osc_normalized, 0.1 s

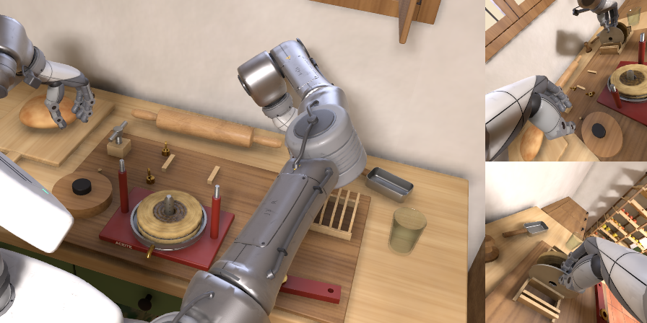R 747 -230 143, 0 -1 -100, 3 -100 1, 0, tips 17 43 134, 25 56 135, 7 57 135, -12 56 132. L 589 236 223, 0 0 -100, -90 43 0, 30, tips 15 -28 134, 25 -74 135, 6 -74 135, -11 -74 131. Base. Camera -257 -379 929, 75 21 -62, 33 -94 7

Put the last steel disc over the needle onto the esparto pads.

[0.002, 0.005, 0.074, 0.000, 0.000, 0.000, 1.00, 0.000, 0.000, 0.000, 0.000, 0.000, 0.000, 0.000, 0.000, 0.000, 0.000, 0.000, 0.000, 0.000, 0.000, 0.000, 0.000, 0.000, 0.000, 0.43, 0.000, 0.000, 0.000, 0.000, 0.000, 0.000, 0.000, 0.000, 0.000, 0.000, 0.000, 0.000, 0.000, 0.000, 0.000]
